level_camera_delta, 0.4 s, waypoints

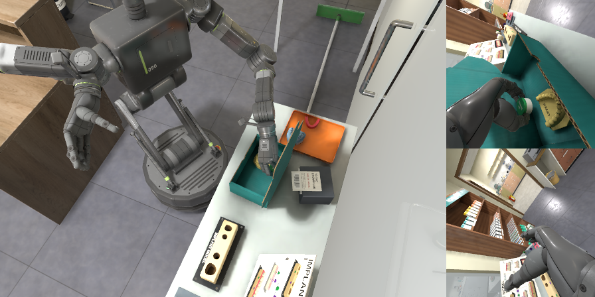R -324 614 375, 65 10 -76, -73 36 -58, 96, tips 15 -12 123, 21 106 124, 4 106 125, -13 107 122, -28 104 102. L 134 1083 550, 46 87 -18, 36 0 93, 31, tips 15 -24 124, 24 -70 125, 6 -70 125, -10 -42 56, -22 -42 51. Base. Camera 1135, -5 86 51, 100 5 0

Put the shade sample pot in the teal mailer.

R500500500500500500500 L500530499500500500485t501489498i500506499m500506498r500500501l501500500 B500500500
